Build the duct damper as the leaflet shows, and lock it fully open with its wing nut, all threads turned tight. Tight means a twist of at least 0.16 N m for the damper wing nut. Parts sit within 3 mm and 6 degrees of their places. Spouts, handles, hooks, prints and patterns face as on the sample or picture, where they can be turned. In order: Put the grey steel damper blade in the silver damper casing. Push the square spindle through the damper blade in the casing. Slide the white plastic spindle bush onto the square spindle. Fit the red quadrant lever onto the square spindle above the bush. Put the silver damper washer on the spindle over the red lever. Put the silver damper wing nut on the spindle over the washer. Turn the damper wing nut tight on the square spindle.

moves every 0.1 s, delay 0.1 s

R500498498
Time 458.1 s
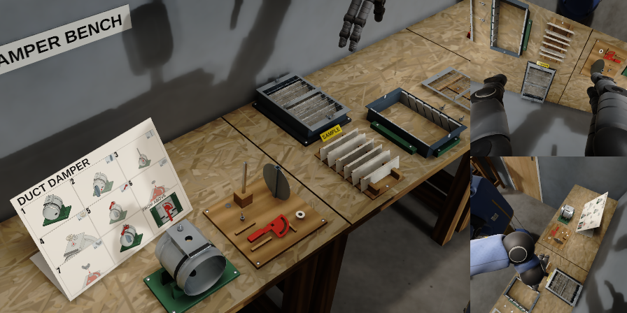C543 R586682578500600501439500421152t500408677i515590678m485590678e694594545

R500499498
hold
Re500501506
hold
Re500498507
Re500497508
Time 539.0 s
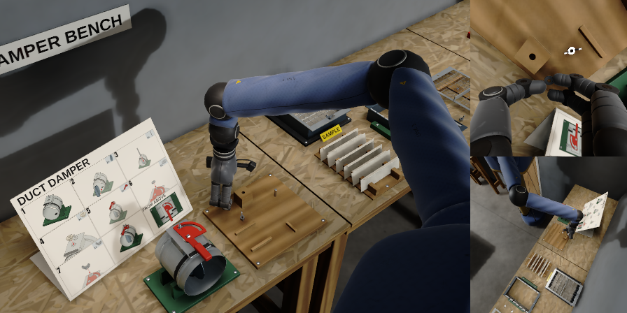C543 R492780513499600501478501402006t500484659i515516660m485509659e578648465

R491449481500501500500
R490448479499502499500e501478501
R490449479499502499500e499478500
R487450476e498481500
R485455471499502499500e495483499
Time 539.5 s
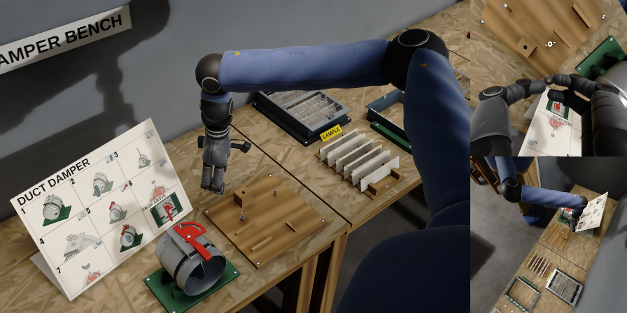C543 R487754504499600501475501403006t500484659i515516660m485509659e584636465

R481462464e488475499
R479471458500502499500e482469498
R476479455e478472498
R476492451499502499500e477489499
R476498450
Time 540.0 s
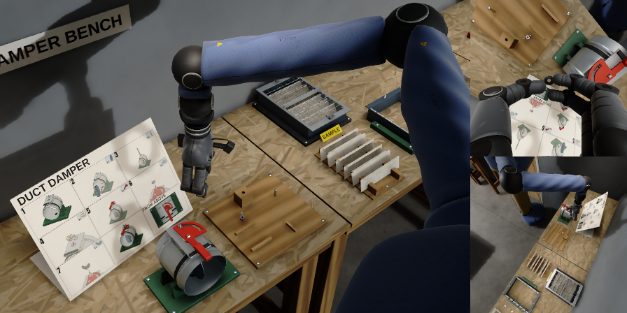C543 R476740484500600502473501404006t500484659i515516660m485509659e579623465

R475501451499502500500
R478504455
R481505460e477502499
R488507475e486504500
R495509488e492506500
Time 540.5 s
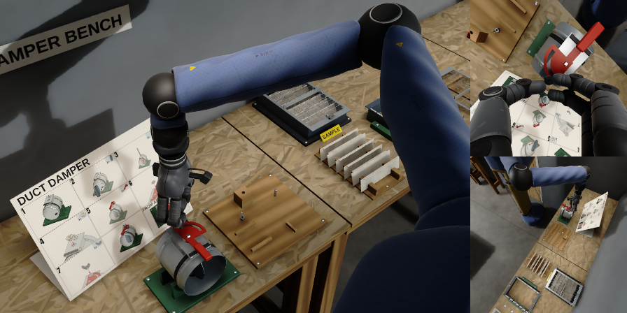C543 R464742462500600501470501404006t500484659i515516660m485509659e568623464

R500507497
hold
hold
hold
R500500498500501500500i500495498
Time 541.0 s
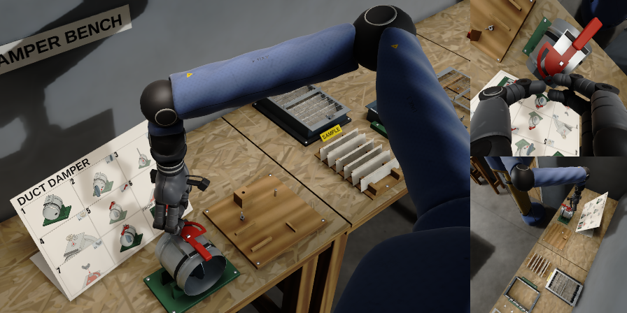C543 R464744460500600500470500404006t500484659i515516660m485509659e566624464

R500502498
R500503498499500499500
R500504498
R500504499
R500503498
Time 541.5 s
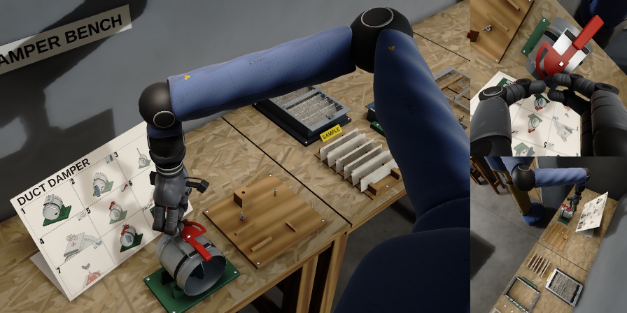C543 R463747460501600499470499405006t500484659i515516660m485509659e564625464

R500502498
R501503498
R501503498
R500502498
hold
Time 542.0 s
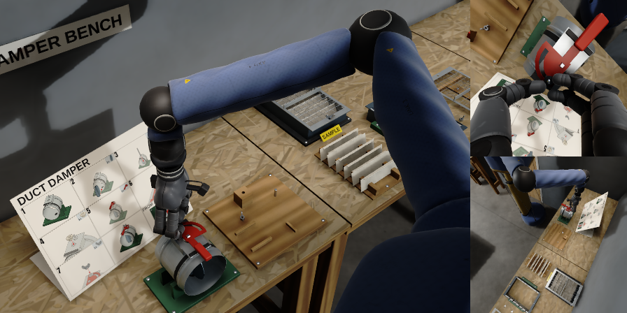C543 R464749460501600499470499405006t500484659i515515660m485509659e564626465

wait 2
Rt500502499i500498499
Rt500500499i500500501
Rt500498500i500502500m500502500
Rt500497500i500503500m500503500
Rt500495500i500505499m500506500
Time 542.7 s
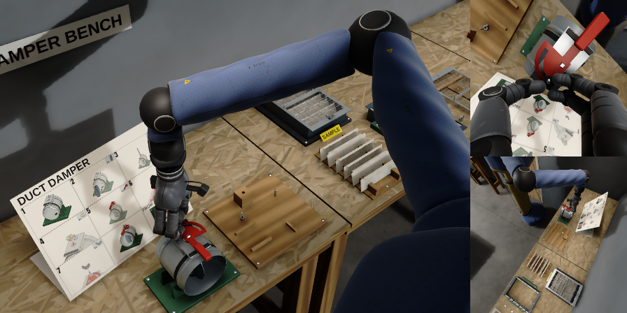C543 R463749460501600499470499405006t500484659i515516661m485509659e564626465

Rt500495500m500510501
hold
hold
hold
hold
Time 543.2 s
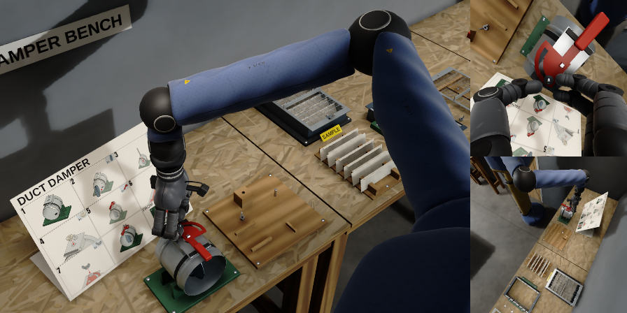C543 R463749460501600499470499405020t500478659i515520660m485520660e564626465

R500495499
R500489499
R506483504500503500500
R516479514500509500500e517490500
R526481525500516500500e524483499
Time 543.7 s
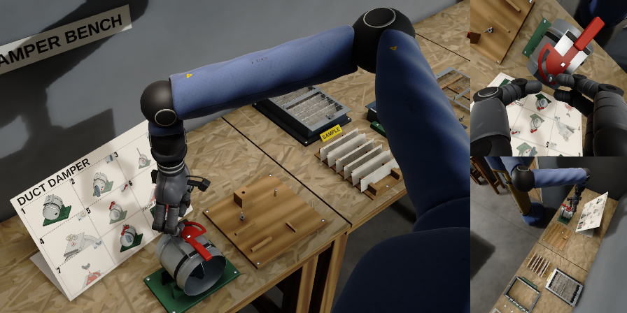C543 R465745462501600499467499406020t500478659i515521660m485520660e566625465

R533487533501521500500e530488499
R538494538501524500500e534500500
R539499540501526500500
R537506539501527500500
R535517536501528499500
